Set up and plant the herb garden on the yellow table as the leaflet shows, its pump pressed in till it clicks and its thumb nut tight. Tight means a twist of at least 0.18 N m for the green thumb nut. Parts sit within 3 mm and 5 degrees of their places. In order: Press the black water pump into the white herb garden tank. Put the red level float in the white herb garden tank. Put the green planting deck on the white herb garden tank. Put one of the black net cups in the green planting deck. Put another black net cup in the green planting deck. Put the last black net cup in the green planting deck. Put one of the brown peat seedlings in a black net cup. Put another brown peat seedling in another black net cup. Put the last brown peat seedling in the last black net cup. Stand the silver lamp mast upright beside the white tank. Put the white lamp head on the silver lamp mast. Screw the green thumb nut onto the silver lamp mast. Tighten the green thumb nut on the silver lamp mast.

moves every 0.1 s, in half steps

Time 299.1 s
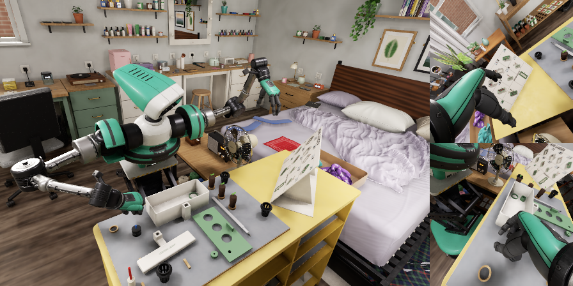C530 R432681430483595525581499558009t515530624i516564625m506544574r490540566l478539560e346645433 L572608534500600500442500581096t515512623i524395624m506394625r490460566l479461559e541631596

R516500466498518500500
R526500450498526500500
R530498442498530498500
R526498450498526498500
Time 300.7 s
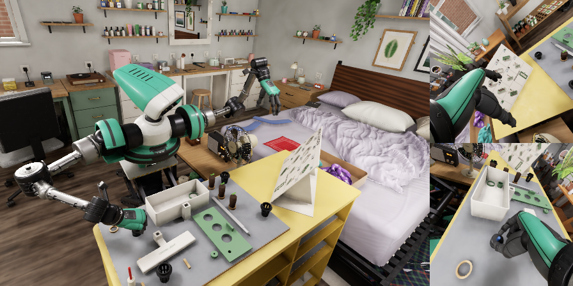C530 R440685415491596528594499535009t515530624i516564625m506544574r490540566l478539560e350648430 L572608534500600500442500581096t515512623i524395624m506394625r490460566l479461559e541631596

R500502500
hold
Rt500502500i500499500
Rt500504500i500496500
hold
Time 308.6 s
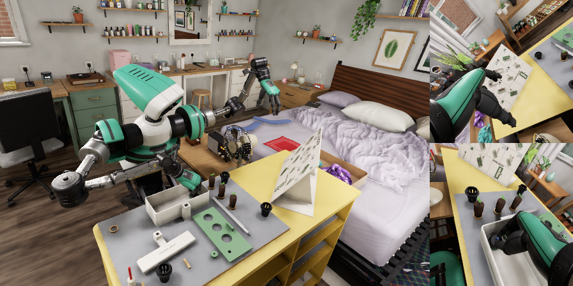C530 R490682468506595530599499483000t515535625i516556625m506544569r490541561l478540556e388647417 L572608534500600500442500581096t515512623i524395624m506394625r490460566l479461559e541631596

Rt500497500i499503500m500500499
Rt500496500i499504500
Ri499504500m500500502r500500502l501500501
Rm500499503l501499503
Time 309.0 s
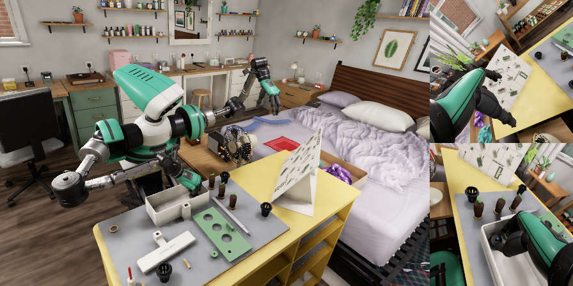C530 R491682468506595530599499483006t515531625i516560625m506544570r490541562l478540556e388647417 L572608534500600500442500581096t515512623i524395624m506394625r490460566l479461559e541631596

Rm500499504r500499503
Ri500502500m500500502r500500502
Rm500500502r500500502l500500501
R500494500
R500478502m500500501
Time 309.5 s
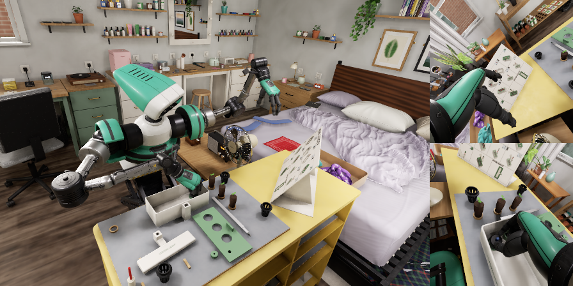C530 R491682468506595530599499483007t515530625i516562625m506543574r490541565l478539559e388647417 L572608534500600500442500581096t515512623i524395624m506394625r490460566l479461559e541631596

R500458500i499501501l501500501
R498444494500502500500
R492442484498506502500
R480462452496512504500
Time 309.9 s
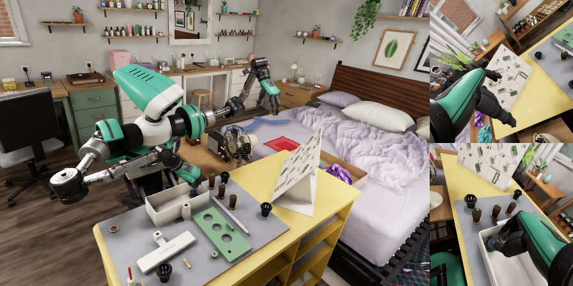C530 R490672468507595530598499482008t515530625i515564626m506543574r490541566l479539560e388642417 L572608534500600500442500581096t515512623i524395624m506394625r490460566l479461559e541631596

R466482420494518504500i500500499e444484506
R460494406494522504500e434488510
R460496404492522504500
R460498406492520506500
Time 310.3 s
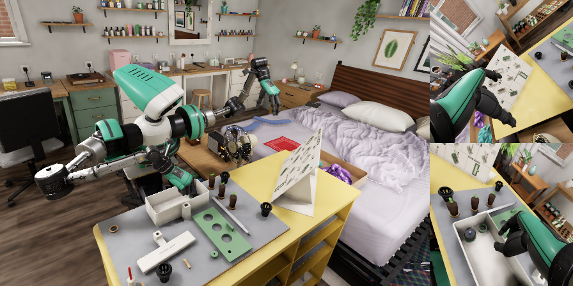C530 R482668448508597524594500466008t515530625i515563625m506544574r490541566l479539560e375640419 L572608534500600500442500581096t515512623i524395624m506394625r490460566l479461559e541631596

R460500406492520506500
R460498404492520506500
R460498404492520506500
R460498404492522504500
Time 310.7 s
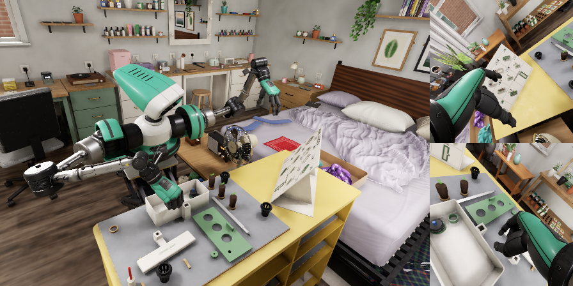C530 R474668429507598518589502454008t515530625i515563625m506544574r490541566l479539560e365640422 L572608534500600500442500581096t515512623i524395624m506394625r490460566l479461559e541631596

R460498404492522504500
R460500406492520506500e478494510
R462500406492520506500e482494508
R462498404490522504500e484494508
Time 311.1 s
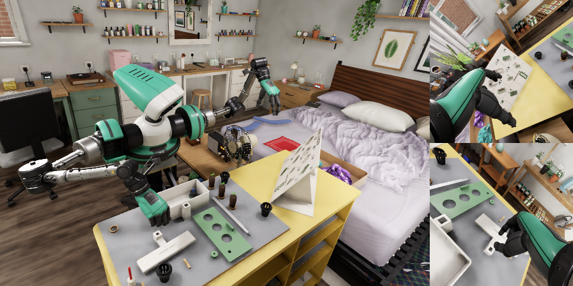C530 R466668408506599512580502441008t515530625i515563625m506544574r490541566l479539560e359639424 L572609534500600500442500581096t515512623i524395624m506394625r490460566l479461559e541631596

R460498404490522504500
R460498404492520504500
R462500406492520506500
R462500406490522506500
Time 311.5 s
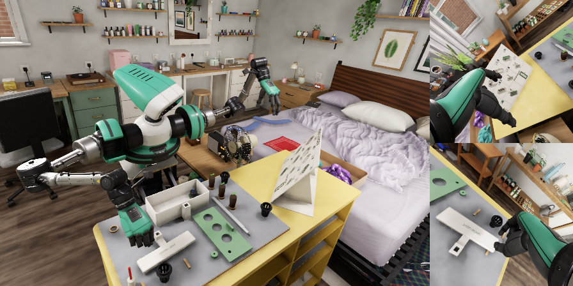C530 R457668386505600505570501428008t515530625i515563625m506544574r490541566l479539560e358639425 L572608534500600500442500581096t515512623i524395624m506394625r490460566l479461559e541631596

R464500410492520504500
R470500426494516504500
R478500446494512502500
R488500472496508502500
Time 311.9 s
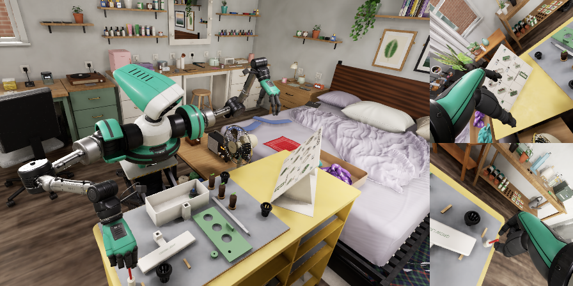C530 R449668367502600500559499419008t515530625i515563625m506544574r490541566l479539560e360640424 L572608534500600500442500581096t515512623i524395624m506394625r490460566l479461559e541631596

R496500492
R500500500498500500500
hold
hold
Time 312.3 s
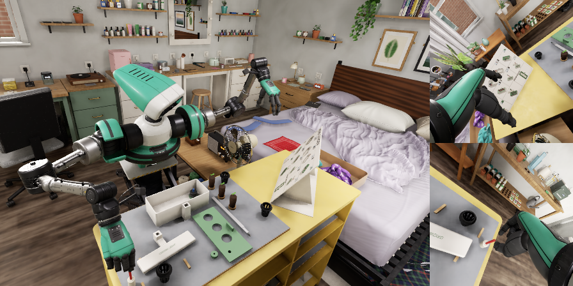C530 R449668366501600499558498418008t515530625i515563625m506544574r490541566l479539560e360640424 L572608534500600500442500581096t515512623i524395624m506394625r490460566l479461559e541631596

R500510504
R498522506
R498526504
R500524500500498500500
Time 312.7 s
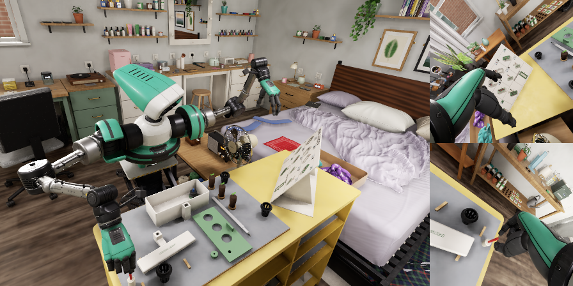C530 R449672366501600499558498418008t515530625i515563625m506544574r490541566l479539560e359641425 L572608534500600500442500581096t515512623i524395624m506394625r490460566l479461559e541631596

R500518500
R500508500
hold
R500500502
Rt500506500i500496501
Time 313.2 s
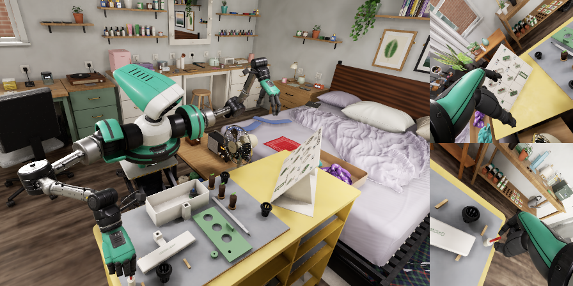C530 R449675366501600499558498419008t515530625i515563625m506544574r490541566l479539560e358641425 L572608534500600500442500581096t515512623i524395624m506394625r490460566l479461559e541631596

R500500500
Rt500506500i501495500
Rt500506500i501492500
Rt500505500
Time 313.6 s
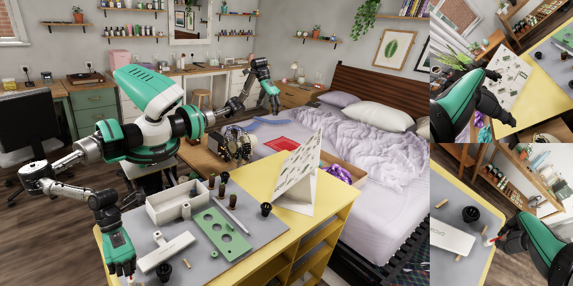C530 R449675366501600499558498419000t515537625i516558626m506543574r490541566l479539560e358641425 L572608534500600500442500581096t515512623i524395624m506394625r490460566l479461559e541631596

Rt500506499i501493499
Rt501505498i501494498
Rt501507497i501492497m500500497r500500497l500500498
hold
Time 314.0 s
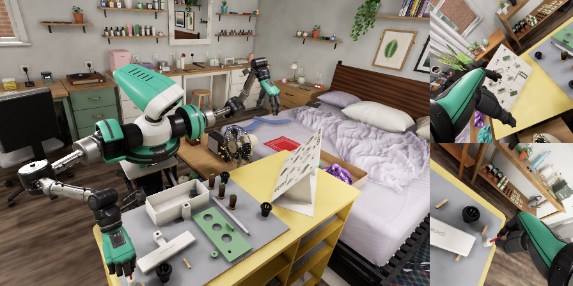C530 R449675366501600499558498419000t515538625i516555626m506543574r490541565l479539559e359641425 L572608534500600500442500581096t515512623i524395624m506394625r490460566l479461559e541631596

Rm500500497l500500497
Rm500500497r500500497l500500497
R500484500
R500458500m500500497r500500497l500501498e504484498
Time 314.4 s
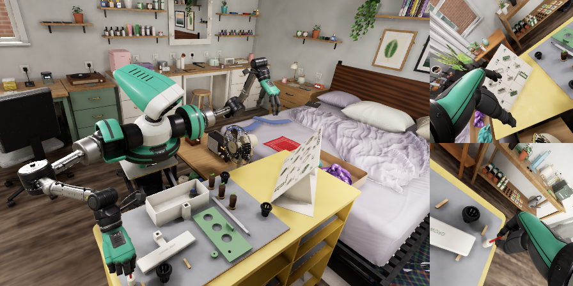C530 R449674366501600499558498419000t515538624i516555626m506544569r490541561l479539556e359641425 L572608534500600500442500581096t515512623i524395624m506394625r490460566l479461559e541631596

R500428500500496500500e512476494
R500406502500494500500m500500497r500501498l500501498e514474494
R506400514500492500500e520474492
R518408536500488500500e518474494
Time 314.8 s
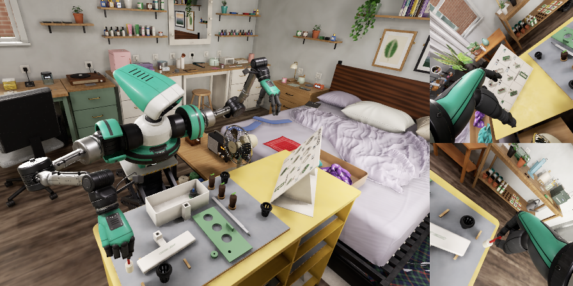C530 R449655368502600499562498421000t515538624i516555626m506544566r490541559l478540554e361636424 L572608534500600500442500581096t515512623i524395624m506394625r490460566l479461559e541631596

R530430560500488500500e518478494
R542452580498488500500e514482496
R546472590498488500500
R550484594500486498500
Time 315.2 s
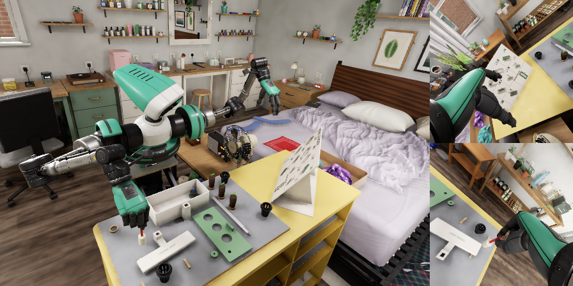C530 R457644384502600497569497428000t515538624i516555626m506544566r490542559l478540553e364632423 L572608534500600500442500581096t515512623i524395624m506394625r490460566l479461559e541631596

R550494596502488500500
R550498596500488500500
R550498596500488498500e530488492
R550500596500488498500e534484492
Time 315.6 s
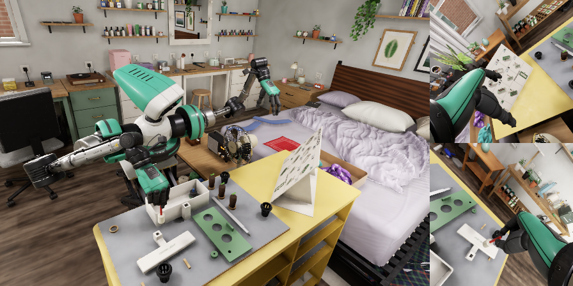C530 R468643405503600497575496434000t515538624i516555626m506544566r490542559l478540553e370630421 L572608534500600500442500581096t515512623i524395624m506394625r490460566l479461559e541631596

R548500596500488500500e540482492
R548500594500488500500
R550498594500488498500
R550502596502490500500
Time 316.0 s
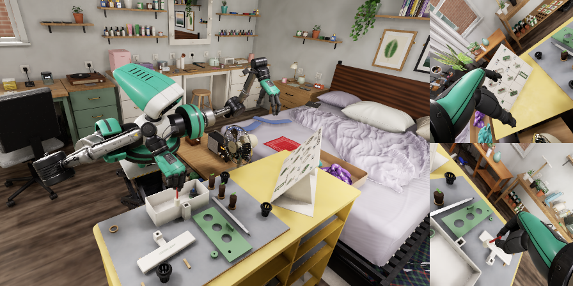C530 R479643426504600497581495441000t515538624i516555626m506544566r490542559l478540553e380627419 L572608534500600500442500581096t515512623i524395624m506394625r490460566l479461559e541631596

R550502594500488500500
R550508594500488498500e566478502
R548518592500488498500
R544534590500486498500
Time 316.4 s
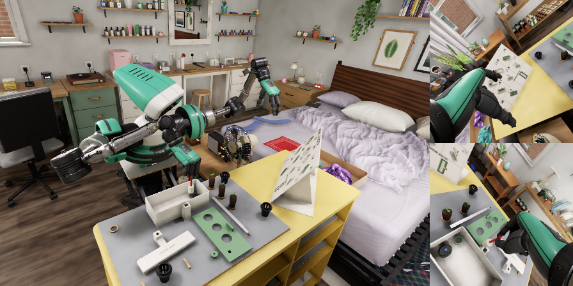C530 R490646447504600497586495448000t515538624i516555626m506544566r490542559l478540553e395623419 L572609534500600500442500581096t515512623i524395624m506394625r490460566l479461559e541631596

R538552576500486498500
R530574558500488498500
R520578540500488498500
R510568520500492498500e508526496
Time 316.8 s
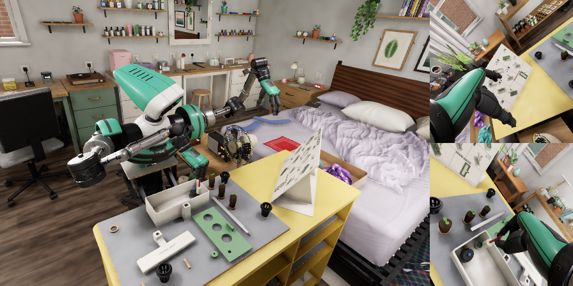C530 R497660460505600497590494457000t515538624i516555626m506544566r490542559l478540553e405628420 L572608534500600500442500581096t515512623i524395624m506394625r490460566l479461559e541631596

R502546506500496500500
R498520500500498500500
hold
hold
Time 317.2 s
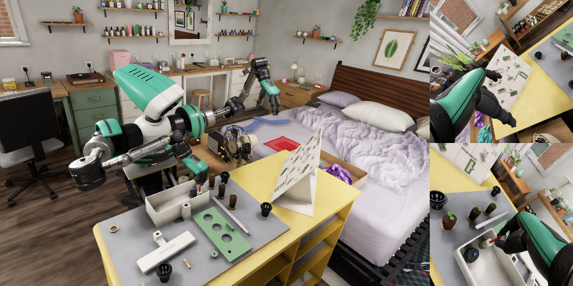C530 R497666461505600497591494459000t515538624i516555626m506544566r490542559l478540553e405630419 L572608534500600500442500581096t515512623i524395624m506394625r490460566l479461559e541631596

hold
R502506500502500498500
R502512500
R500518500
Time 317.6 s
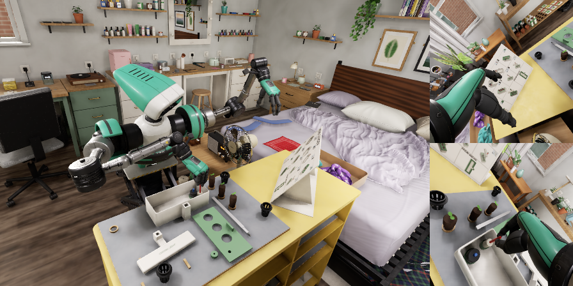C530 R498668461506600498591494459000t515538624i516555626m506544566r490542559l478540553e405631419 L572608534500600500442500581096t515512623i524395624m506394625r490460566l479461559e541631596

R500520500
R500522500
R500522500
R500516500
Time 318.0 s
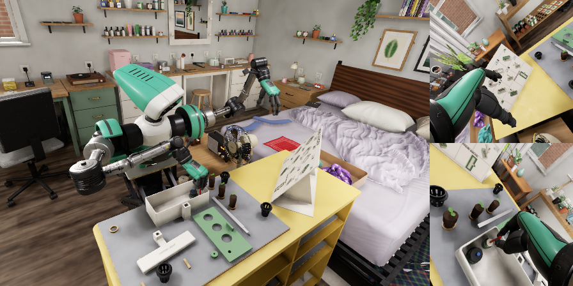C530 R498673461506600498591494459000t515538624i516555626m506544566r490542559l478540553e405633419 L572608534500600500442500581096t515512623i524395624m506394625r490460566l479461559e541631596

hold
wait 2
Rt501503499i501497499
Rt500501500i500499500
R500498500t500499500i500501500
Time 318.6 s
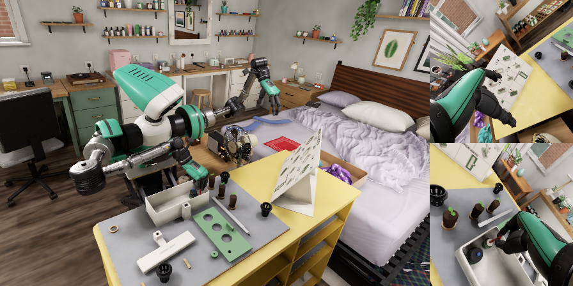C530 R498673461506600498591494459000t515537625i516556626m506544566r490542559l478540553e405634419 L572608534500600500442500581096t515512623i524395624m506394625r490460566l479461559e541631596

Rt500498500i500501500
Rt500498500i500502500
Rt500497500i499503500
Rt500493500i499508499m500500502r500500502l500500502
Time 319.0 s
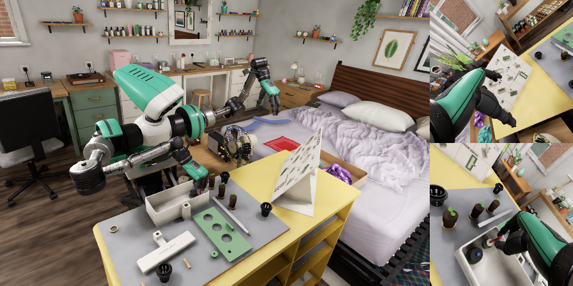C530 R498673461506600498591494459001t515534625i516558626m506544566r490542559l478540553e405634419 L572608534500600500442500581096t515512623i524395624m506394625r490460566l479461559e541631596

Rt500495500i499507499r500500503l500499504
Rm500500502r500500504
Ri500502500m500500502l501499504
Rm500500502r500500502
R498498500m500500502r500500502
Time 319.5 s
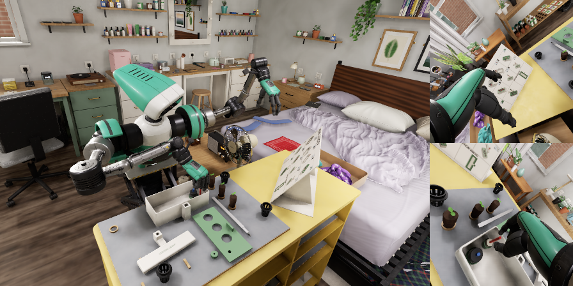C530 R498673461506600498591494459009t515530625i515564625m506544569r490541563l479539558e405634419 L572608534500600500442500581096t515512623i524395624m506394625r490460566l479461559e541631596

R498488500m500500502l500500501
R500474500m500500502
R500472500m500500502r500499501
Rm500500502
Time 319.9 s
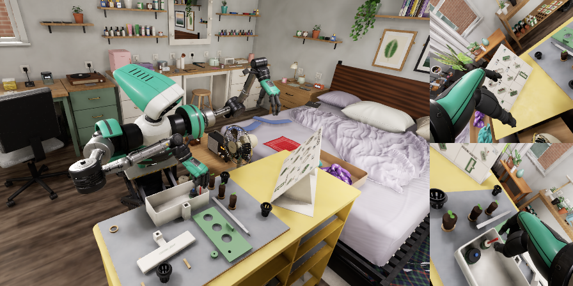C530 R498669461506600498591494459009t515530625i515564625m506543571r490541565l479539559e405632419 L572608534500600500442500581096t515512623i524395624m506394625r490460566l479461559e541631596

R500496500m500500502
Rm500500502r500500501
hold
Rt500499500i500502501m500500502
Rt500490501i500512502m499501512
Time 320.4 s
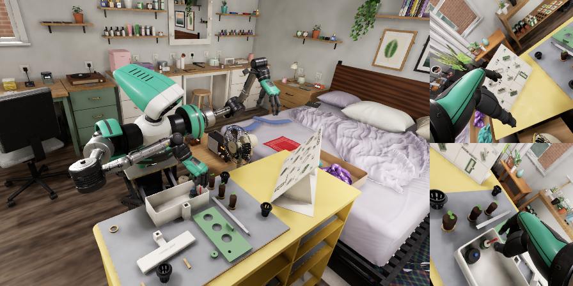C530 R498668461506600498591494459010t515529625i515566626m506543575r490541566l479539559e405632419 L572608534500600500442500581096t515512623i524395624m506394625r490460566l479461559e541631596

Rt500475502i501523502m498510532
Rt500466500i504532499m497543547
Rt500468497i506528497m498558539
Rt500480496i506519496m502545519
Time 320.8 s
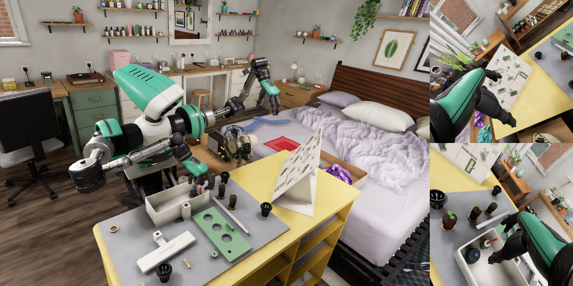C530 R498669461506600498591494459085t515494625i520600626m503588625r490541566l479539559e405632419 L572608534500600500442500581096t515512623i524395624m506394625r490460566l479461559e541631596

Ri505509498m503525502
Rm502512499
hold
hold
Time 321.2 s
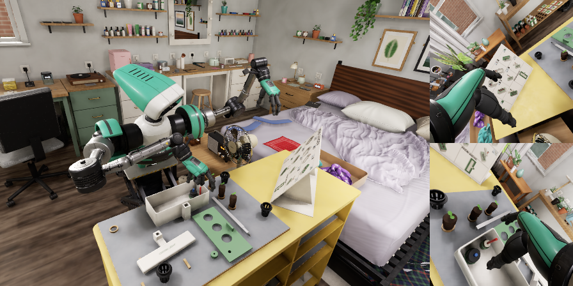C530 R498668461506600498591494459096t515488623i524606624m506605625r490541566l479539559e405632419 L572608534500600500442500581096t515512623i524395624m506394625r490460566l479461559e541631596

hold
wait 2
R506486494500492500500t500507501i500495501m500497500
R514472484500482500500t500513501i500489501m500491500
R524472470500474502500t500516501i500486501m500487500
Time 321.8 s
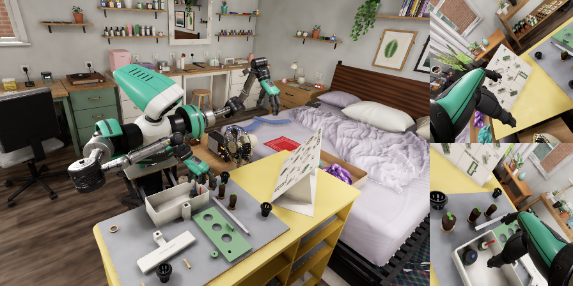C530 R499666459506600498593494465092t515494624i524600625m506603625r490541566l479539559e404632419 L572608534500600500442500581096t515512623i524395624m506394625r490460566l479461559e541631596

R534480458500468502500t500514500i500488500m500487500e492502498
R542488450500466502500t500514500i500489500m500487500e502504500
R546492446500466502500t500514500i500489500m500488500
R546494446500466500500t500515500i500489500m500488500
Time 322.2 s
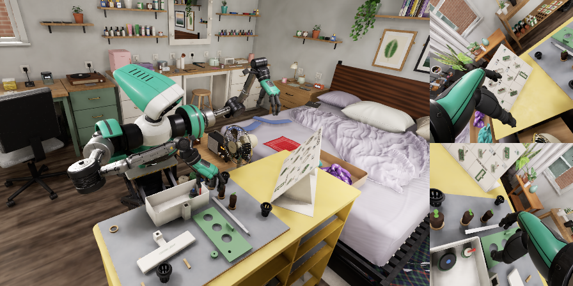C530 R508662449504600499599496489058t515512624i524585626m506587625r490541566l479539559e405633419 L572608534500600500442500581096t515512623i524395624m506394625r490460566l479461559e541631596

R546498444500466500500t500512500i500489500m500488500
R546500444498466500500t500509500i500488500m500488500
R546506446498464502500t500507500i500488500m500488500
R544512450500464502500t500501500i500494500m500496500
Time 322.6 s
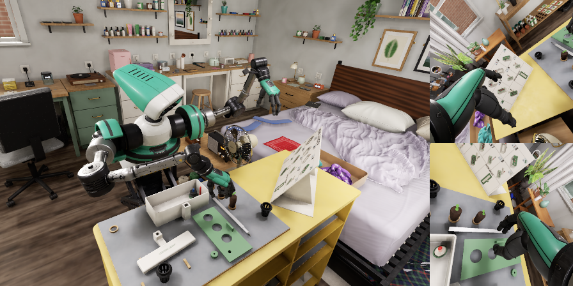C530 R518662437503600500599497515031t515525624i524570626m506572625r490541566l479539559e412637420 L572608534500600500442500581096t515512623i524395624m506394625r490460566l479461559e541631596

R540520456500466500500t500502500i500496500m500495500
R534530460498466500500i500498500m500499500
R528540464498466500500t501504499i500496499m500497499r500500497l500500498
R522554472498466500500t500499500i500499500m501500500r500499500l501500500
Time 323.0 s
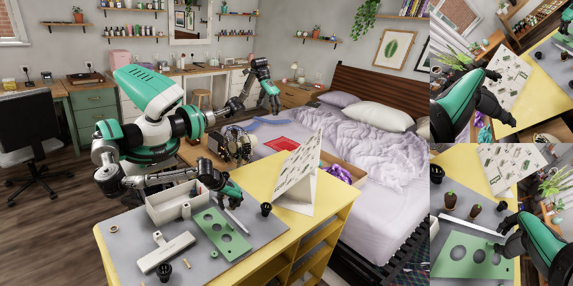C530 R526669428502600500592498539025t515527624i524566625m506568625r490541566l479539559e423641424 L572608534500600500442500581096t515512623i524395624m506394625r490460566l479461559e541631596

R518562480498466500500t501503499i500498499m500498499r500500499
R512558488498472502500t500499501i500502501m500499501r500500502l500500501e532518520
R506548494498482500500t500502500i500499500r500500501e520512512
R500526498500490500500t500504500i500499500m500499500r500500498l500500498
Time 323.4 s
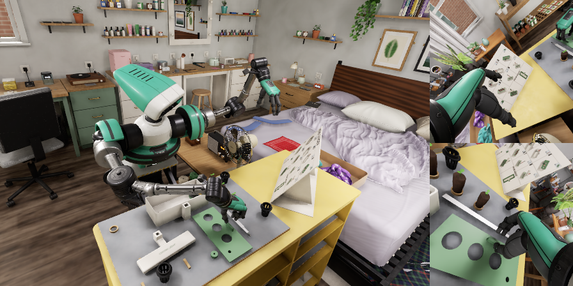C530 R529682425501600500582499557023t515528624i524566626m506567625r490540566l479539559e430646428 L572608534500600500442500581096t515512623i524395624m506394625r490460566l479461559e541631596

R498508500t500499500i500501500m500499500r499500500l500500501
Rl500500501
Ri500502500r500500502l500500501
R500500500t500499500
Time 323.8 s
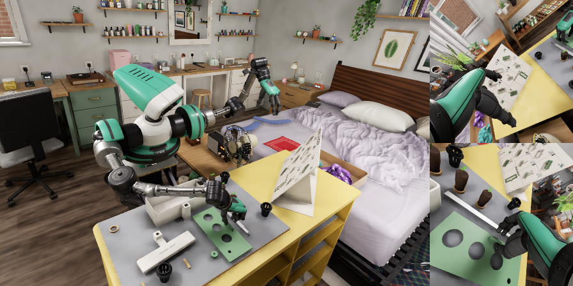C530 R529683425501600500581499558023t515528624i524566626m506566625r490540566l478539560e430646429 L572608534500600500442500581096t515512623i524395624m506394625r490460566l479461559e541631596

R498510500498502498500m500501500
R496520502
R496524502
R500524500
